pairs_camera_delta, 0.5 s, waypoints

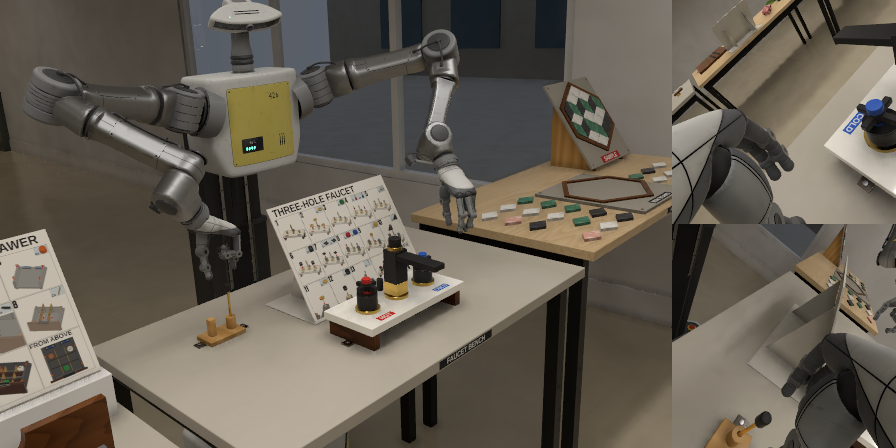R -264 101 1555, 5 95 31, 67 -26 70, 36, tips 13 14 134, 16 86 135, 6 47 81, -11 43 71. L 310 -1 1758, 5 95 30, -46 -24 85, 46, tips 14 -20 134, 26 -82 136, 7 -82 135, -11 -44 71. Base. Camera 717, -6 -95 -30

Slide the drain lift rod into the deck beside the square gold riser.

R: position x=+2 y=+5 z=+4 rotation rx=-0.1 ry=+0.2 rz=+0.0 grip=-20 thumb thumb_x=+2 thumb_y=+13 thumb_z=+0 index index_x=+0 index_y=-14 index_z=+0 middle middle_x=+0 middle_y=+0 middle_z=+0 ring ring_x=+0 ring_y=+0 ring_z=+0 | L: position x=+0 y=+0 z=+1 grip=+1 thumb thumb_x=+1 thumb_y=+0 thumb_z=+0 index index_x=+0 index_y=+0 index_z=+0 middle middle_x=+0 middle_y=+0 middle_z=+0 ring ring_x=+0 ring_y=+0 ring_z=+0 | base forward=+0 left=+0 turn_left=+0.0
